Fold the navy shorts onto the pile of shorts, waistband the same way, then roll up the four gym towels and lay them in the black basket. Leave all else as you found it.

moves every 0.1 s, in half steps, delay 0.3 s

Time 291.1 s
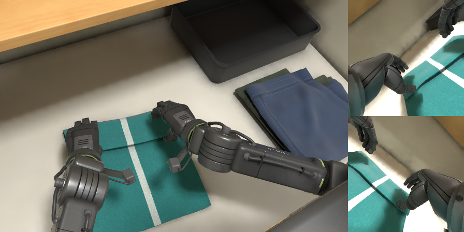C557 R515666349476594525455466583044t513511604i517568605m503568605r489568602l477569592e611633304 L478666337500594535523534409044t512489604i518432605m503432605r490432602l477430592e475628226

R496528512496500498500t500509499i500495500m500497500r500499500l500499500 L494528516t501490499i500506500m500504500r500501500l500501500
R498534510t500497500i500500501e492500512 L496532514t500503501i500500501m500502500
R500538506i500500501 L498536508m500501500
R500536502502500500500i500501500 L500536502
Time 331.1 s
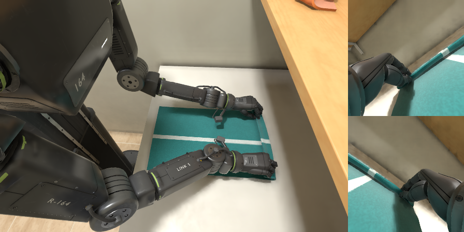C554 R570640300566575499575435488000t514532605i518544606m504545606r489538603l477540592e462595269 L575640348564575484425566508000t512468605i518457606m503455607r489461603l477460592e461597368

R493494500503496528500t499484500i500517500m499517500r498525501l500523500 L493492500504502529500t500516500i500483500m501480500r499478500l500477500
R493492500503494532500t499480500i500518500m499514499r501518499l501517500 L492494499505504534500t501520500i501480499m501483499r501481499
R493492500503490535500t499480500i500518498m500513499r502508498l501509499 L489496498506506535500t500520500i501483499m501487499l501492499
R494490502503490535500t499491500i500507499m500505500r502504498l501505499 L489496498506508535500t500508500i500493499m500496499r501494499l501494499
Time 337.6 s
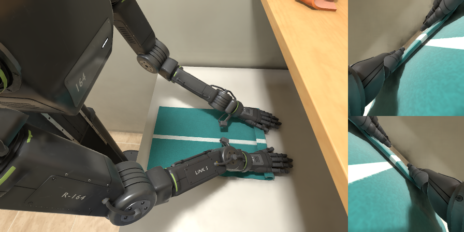C554 R572654305540591502591460504024t546587562i522619584m504629586r485621582l466603571e472591271 L576654343539592489412540524025t546412562i523379582m503371586r485378582l467399574e478594386

R499498498
R500498497 L500498500
hold
hold
L499498498
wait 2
R491496501 L492498499
R484496502i501502497 L484496502
R472496503 L472496503
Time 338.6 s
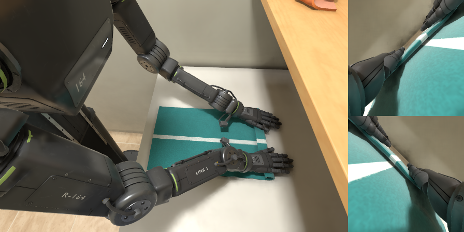C554 R572654305540591502591460504024t546587562i522619583m504629586r485621582l466603571e472591271 L576654342539592489412540524025t546412562i523379582m503371586r485378582l467399574e478594386

R464496501 L465494503
R460494502 L459496505
R458494503 L459496505
R458496503 L458496503
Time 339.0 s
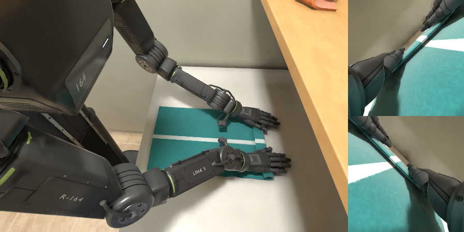C554 R570653305540591502591460504024t546587562i523619583m504629586r485621582l466603571e470592270 L574653343539592489412540524025t546412562i523379582m503371586r485378582l467399574e476594387

R461496504 L458496503
R459496505 L458496503
R460496502 L461496504
R461496504e471506484 L461496504
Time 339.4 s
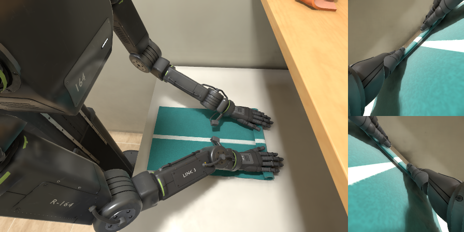C554 R563653306540591502591460504024t546587562i523619584m504629586r485621582l466603571e464594268 L568653343539592489412540524025t546412562i523379582m503371586r485378582l467399574e470595390

R465496503 L465496503
R472496503 L472496503
R478498501 L478498501
hold
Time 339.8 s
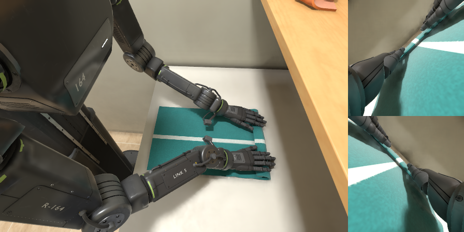C554 R557652306540591502591460504024t546587562i523619583m504629586r485621582l466603571e459596266 L561652344539592489412540524025t546412562i523379582m503371586r485378582l467399574e464596391

hold
hold
hold
R500484500498500501500 L500484500e506496515
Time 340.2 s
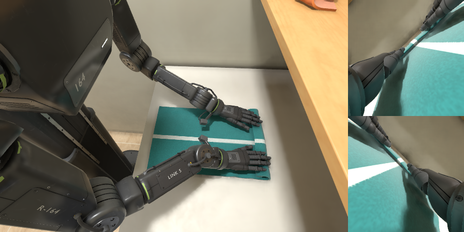C554 R554652307540591502591460504024t546587562i523619583m504629586r485621582l466603571e456596265 L558652344539592489412540525025t546412562i523379582m503371586r485378582l467399574e461596392

R500470500500500503500 L502468499501498502500e516492528
R506448498500500510500 L507448500501500509500e534482547
R515436497503500518500 L514436499500500517500
R528430494504498526500 L529430499502502526500
R540434493506498533500 L540434498501502532500
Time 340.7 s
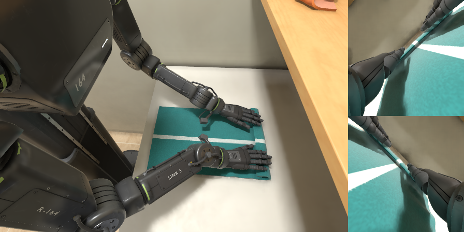C554 R554649307540592502592460504024t546587562i523619583m504629586r485621582l466603571e456596264 L558649344538592490411540524025t546412562i523379582m503371586r485378582l467399574e461596394

R551440492507496534500 L550440498500502537500
R557446493507496537500 L556446496499502540500
R556456492508496539500 L555456497502502540500
R550466494507498540500 L551466495504504539500
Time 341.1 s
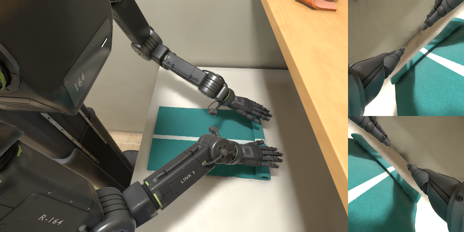C554 R558639306526596504596474503024t546587562i523619583m504629586r485621582l466603571e462594259 L563639344526596490407527525025t546412562i523379582m503371586r485378582l467399574e472591402

R541476495504498536500i500501499 L541476495504504536500
R530482498502498533500 L531482495503502532500
R520488498499498526500i500501498 L522488496504502526500
R513492498500498520500i500502497 L513492498504502519500
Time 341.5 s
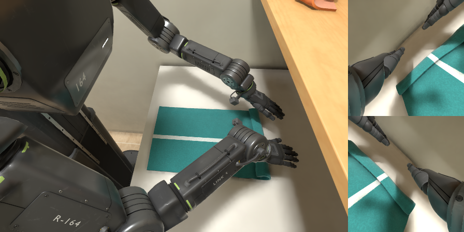C554 R567633305505600508600494504024t546587562i523620583m504629586r485621582l466603571e476588257 L571633344504600491404506526025t546412562i523379582m503371586r485378582l467399574e488585403

R506494498i500502498 L506494498
Ri500502498 L502496499
L499498498501500502500
Ri500501499
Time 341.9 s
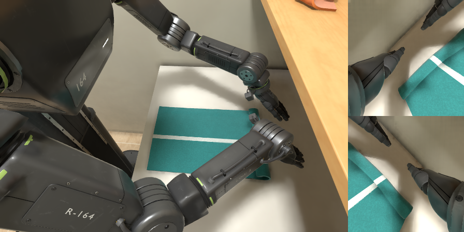C554 R570632304491599509599509505024t546587562i523620583m504629586r485621582l466603571e485583260 L575631343489599494404491527025t546412562i523379582m503371586r485378582l467399574e497581399

hold
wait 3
R497502500
hold
hold
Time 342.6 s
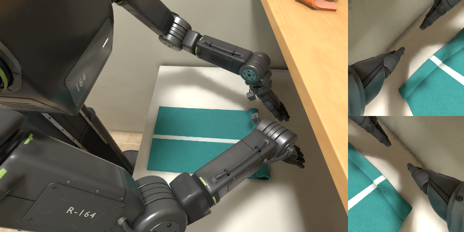C554 R570631304489599509599510505025t546587562i523622580m504629586r485621582l466603571e487582261 L575631343487599494404489527025t546412562i523379582m503371586r485378582l467399574e498580398

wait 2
Lt503502501i500501501l500499498
Lt516516510i498508509m500505505r500502502
Lt518540525i497515514m500518513r501509509l501500501
Lt500564537i496522517m500531517r503516513l504505505
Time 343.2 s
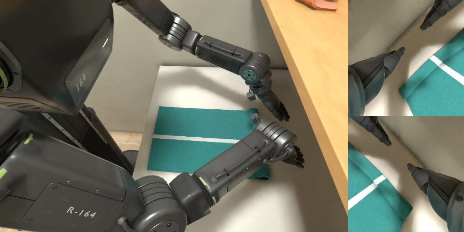C554 R570632304489599509599510505025t546587562i523622580m504629586r485621582l466603571e487582261 L575631343488599494404490527025t546412562i523379582m503371586r485378582l467399574e498580398

Lt464576533i497522514m500531513r503521515l507509508
Lt451561518i498516508m500519507r503522512l508511509
Lt465536504m500510502
Lt484518498r501509503
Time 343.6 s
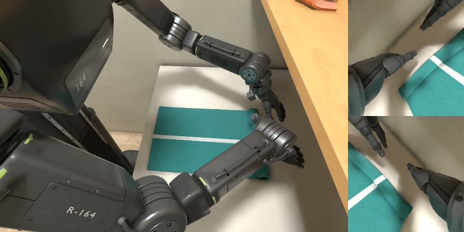C554 R570632304489599509599510505025t546587562i523622580m504629586r485621582l466603571e487582261 L575631343488599494404490527043t564447586i520394596m503389599r486387590l468400576e498580398

Lt494508498l501502502
Rt503498501i500499502 Lt494503499
Rt516484510i498492509m500495505r500499502l500500501 Li500497499
Rt518460525i497483516m499486512r502492508l502497504 Lt498500500
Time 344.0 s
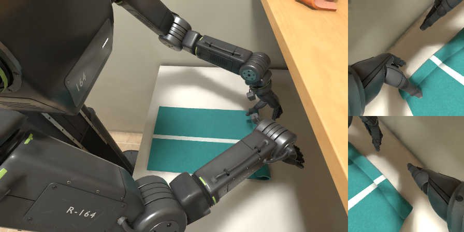C554 R570632304489599509599510505025t546587562i523622580m504629586r485621582l466603571e487582261 L575631343488599494404490527081t518507604i517413605m504409605r489408602l476411585e498580398

Rt500436537i496476519m499472517r503484514l504495506
Rt464424533i497477515m499470514r503479515l507490510
Rt451439518i498483509m500478508r503478512l507490509
Rt464464504m500487502
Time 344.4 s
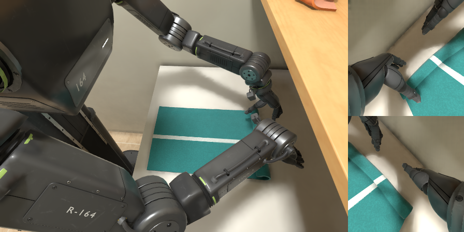C554 R570632304489599509599510505033t560573572i521614589m504623591r485619584l467603572e487582261 L575631343488599494404490527081t513510603i517413605m504410605r489410602l476412586e498580398

Rt483483497r501491504l503496503
Rt493493498l502496503
R497502500498500501500t495506500i500495501m500494500r500492501l501493504 L502502499t500495501i500506501m500506500r500506500l500504502
R497508500499500506500t497513501i500489501m500489500r500488500l501490506 L506508498501500504500t500489501i500511501m500512500r500511500l501508504
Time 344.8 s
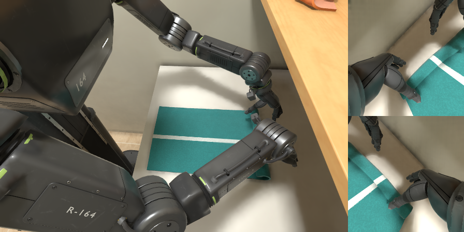C554 R570632304489599509599510505081t521497605i518590604m503592605r489594601l475592583e487582261 L575631343488599494404490527081t513510603i517412605m504410605r489410602l476412586e498580398

R497518500499500508500t499515501i500487501m500488500r500489500l501491504 L509518499503500508500t500489501i500511500m500513500r500512500l501508504
R497528500499498513500t499512500i500488500m500488500r500489500 L509528499504502512500t500488500m500513500r500512500
R499536498499498516500t500511500i500489500m500488500r500489500l501493503 L506536498505502514500t500489500i500507499m500512500r500512500l500507503
R497540500499498516500t500509500i500489500m500488500r500489500l500489502 L503540498505502516500t500488500i500511500m500512500r500512500l500510502
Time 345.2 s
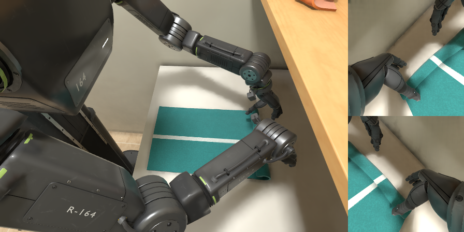C554 R570632304488599508599511505074t513498605i518583605m503584605r490584603l476584588e487582261 L575632343487599494404489527076t513505604i517418607m504416605r489416602l476416588e499580398

R497536500501498514500t500505500i500497500m500498500 L499538498503500515500t500495500i500503500m500501500r500505500l500510501
R497530500500500510500t501519496i499491499m500496499r500494500l500492500 L497530500503500510500t501482497i500509499m500504499r500504500l500508500
R497518500500500507500t500501500i500498500m500497500l500499500 L496518501502500506500t500498500i500503500m500503500l500501500
R497508500t501510498i500491499m500494499l500499500 Lt500491499i500507500r500505500l500505500
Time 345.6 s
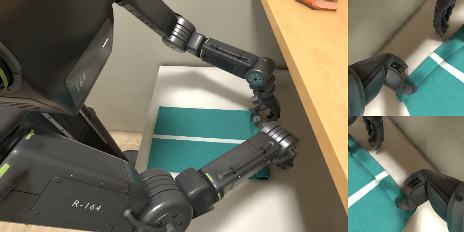C554 R570638304481598508598519506044t513512605i518568606m503569605r490570602l477574592e489580264 L577637343480598497406481528048t513491605i517430605m504432605r489431602l477425592e502579393

Rt499492501i500501500m500498500l500499500 Lt499505501i501500500r500501500l500502500
Ri500502500 Ll500501500
Rm500501501 Li500498500
Lt500502500
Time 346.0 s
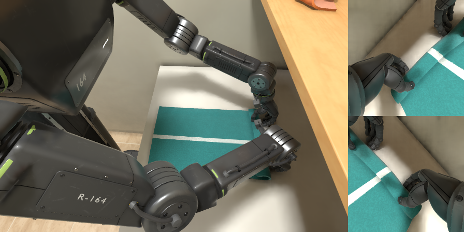C554 R570642304475597508597524506030t513520604i518562605m503564605r490565602l477568592e491579267 L576641343475597498407476528033t513482604i517436605m504436605r489436602l477433592e503579390

Rt500503500i500497500m500498500r500497500l500498500 Lt500497500i500502500m500502500r500503500l500502500
Rt500505500i500495500m500495500r500494500l500496500 Lt500495500i500505500m500505500r500505500l500504500
R497500500l500496500 Lt500495500r500505500l500504500
Rt500504500i500495500m500495500r500494500l500495500 Lt500495500i500504500m500504500r500505500l500504500
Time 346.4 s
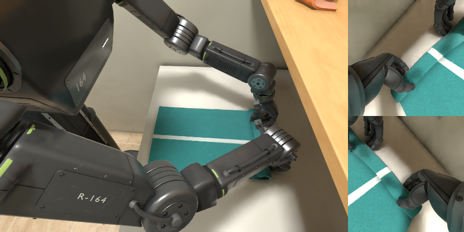C554 R570642304475597508597524506036t512515604i518564605m503563605r490564602l477566592e491579267 L576641343475597498407476528037t512485604i518436605m504436605r489436602l477434592e503579390

Rt500504500i500495500m500495500r500494500l500495500 Lt500496500i500505500m500504500r500505500l500505500
Ri500495500m500495500r500494500l500495500 Lt500496500m500504500r500505500
Rt500504500i500495500m500495500r500494500l500495500 Lt500496500i500505500m500504500r500506500l500505500
Rt500504500i500495500m500495500r500494500l500495500 L499500498t500496500i500505500m500505500r500506500l500505500
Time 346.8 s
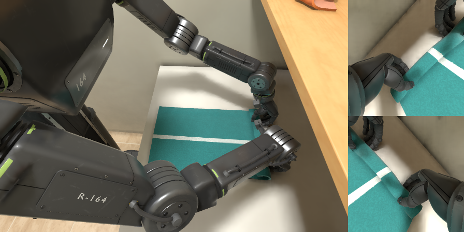C554 R570642304475597508597524506025t512520604i518558605m503558605r490557603l477561592e491579267 L576641343475597498407476528026t512479605i518441605m504441605r489442602l477439592e503579390

Rt500505500i500495500m500495500r500494500l500495500 Lt500495500i500505500m500505500r500506500l500505500
Rt500505500i500494500m500495500r500494499l500495500 Lt500495500i500505500m500505500r500506500l500506500
Rt500506500i500494500m500495500r500494499l500494500 Lt500494500i500506500m500505500r500506500l500506500
Rt500507500i500493500m500495500r500494500l500494500 Lt500493500i500506500m500505500r500506500l500506500
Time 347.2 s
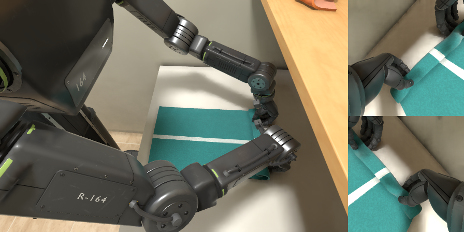C554 R570642305475597508597524507017t513523605i518553606m503552605r490550603l477554592e491579267 L576642343475597498407476528017t512476605i518446605m504447605r489449602l477445592e503579390

Rt500508499i500492499m500494500r500495500l500494500 Lt500492499i500507499m500506499r500506499l500506500
Rt500504499i500491499m500494500r500495500l501494500 Lt500493499i500508499m500506499r500506499l501506500
Ri500494498m500494499l501494500 Lt500495498i500508498m500507499r500505500l501506500
Ri499496498m500493499l501495500 Li499508498l501505500
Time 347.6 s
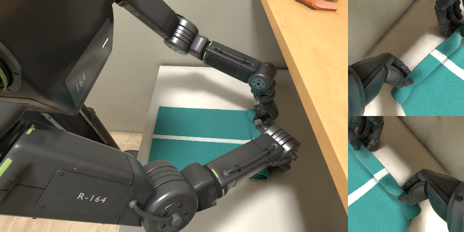C554 R570642305475597508597524507011t513525606i518549607m503547606r489543602l476547592e491579267 L576641343475597498407476528011t513474606i518451606m504450606r489456603l476452592e503579390

Rt500511498i499495498m500498499 Li499507498m500507499
Rt502527491i499487495m501495497r500499500 Lm500507499
Rt504542480i498479490m501491494 Lt500493499i500506499m500507499
Rt506549471i496475486m501487492 Lt501480494i499507497m500505497
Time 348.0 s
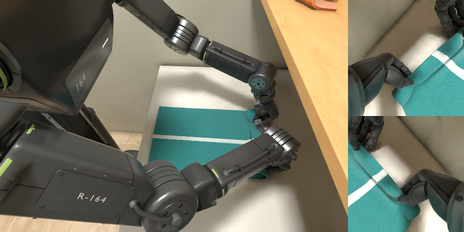C554 R570642305475597508597524506009t513522606i518544606m503542606r489539602l477541592e491579267 L576641343475597498407476528008t513476606i518456606m504455606r489461603l477459592e503579390

R498500497499500498500m502486492 Lt503464484i498516492m501509494
R498496497500500493500i496476486 L497496502500500493500t506451471i497523487m501513491
R496490498499500486500 L494490502497498485500
R493484497501502474500 L492484503494498475500
